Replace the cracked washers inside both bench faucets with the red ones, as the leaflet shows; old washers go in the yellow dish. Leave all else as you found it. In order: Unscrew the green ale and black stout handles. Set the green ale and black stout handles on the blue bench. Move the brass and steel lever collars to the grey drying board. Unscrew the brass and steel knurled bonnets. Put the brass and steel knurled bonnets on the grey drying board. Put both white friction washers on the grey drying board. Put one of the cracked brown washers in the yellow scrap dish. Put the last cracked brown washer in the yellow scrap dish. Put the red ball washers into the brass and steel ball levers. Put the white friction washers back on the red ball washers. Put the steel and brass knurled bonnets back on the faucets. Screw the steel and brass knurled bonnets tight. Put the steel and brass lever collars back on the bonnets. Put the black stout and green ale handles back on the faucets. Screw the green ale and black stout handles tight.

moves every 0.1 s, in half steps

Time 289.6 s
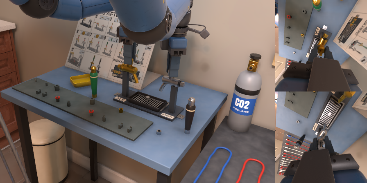C527 R531593458500600500476500597026e504532383 L495593481500600500522500598026e438531426

R500498500500384500500 L500500500500382500500
R500498500500392500510 L500500500500392500510
R500498500500432500500 L500500500500434500500
L500500498500478500500
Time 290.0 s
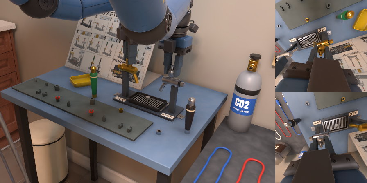C527 R531593458500600500417500556033e504532383 L495593481500600500451500587030e438531426

L500500498500496500500
R500500500500508500500 L500500500500508500500
R500500498500548500500 L500498500500550500500
R498500498500592500500 L500498500500592500500
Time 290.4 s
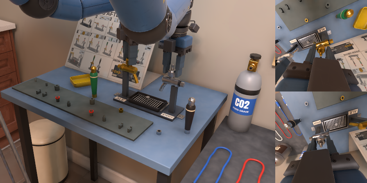C527 R531593459500600500426500568036e504532383 L495593481500600500464500593036e438531426

R498500500500612500500 L500498500500612500500
R500498500500616500500 L500500500500616500500
R500498500500616500500 L498500500500616500500
R500500500500616500500 L498500498500614500500
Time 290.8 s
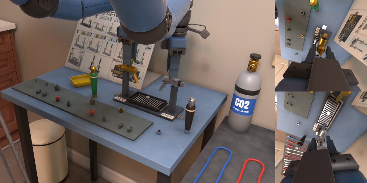C527 R531593458500600500504500600036e504532383 L495593481500600500548500588036e438531426

R500500500500614500500 L500498498500614500500
R500498498500614500500 L500498500500616500500
R500500498500616500500 L500498500500616500500
R500500500500616500500 L500500500500616500500
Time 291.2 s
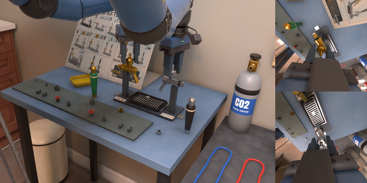C527 R531593458500600500580500560036e504532383 L495593481500600500598500519036e437531425

R500498500500616500500 L500500500500616500500
R498498500500616500500 L500500500500614500500
R498500498500614500500 L500500500500614500500
R500500498500606500464 L500500498500608500464
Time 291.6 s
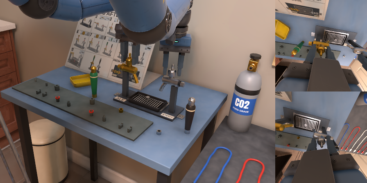C527 R531593458500600500597500477036e504532383 L495593481500600500577500436036e437531425

R500500500500566500500 L500498498500566500500
R500500500500524500500 L498498498500524500500
hold
hold
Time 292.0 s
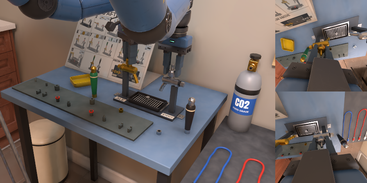C527 R531593458500600500586500449026e504531383 L495593481500600500554500416026e437531425

hold
R500498500500492500500 L500498500500490500500
R500498500500450500500 L500498500500450500500
R500496500500406500500 L500498500500408500500
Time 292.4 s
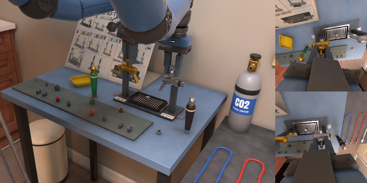C527 R531593458500600500593500464026e504531383 L495593481500600500568500426026e437531425

R500496500500388500500 L500498500500388500500
R500496498500386500500 L500498498500384500500
R500496498500386500500 L500496498500386500500
R500496498500384500500 L500496500500386500500
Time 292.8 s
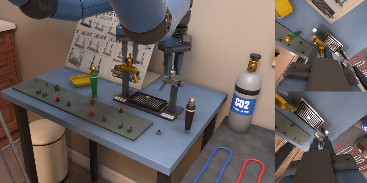C527 R531593458500600500588500547026e504532383 L495593481500600500600500504026e437531425

R500494500500384500500 L500496500500384500500
R500494500500386500500 L500496500500384500500
R500494500500384500500 L500496500500384500500
R500494500500384500500 L500494500500384498500
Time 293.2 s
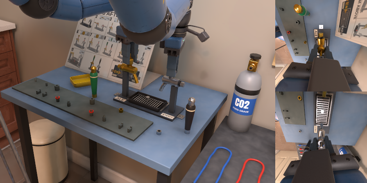C527 R531593458500600500519500598026e504532383 L495593481500600500561500580026e438531425

R500494500500386500500 L500494498500384498500
R500492500500386500500 L500494498500386500500
R500494500500384500500 L500496498500386500500
R500500498500392500500 L500500500500392500500
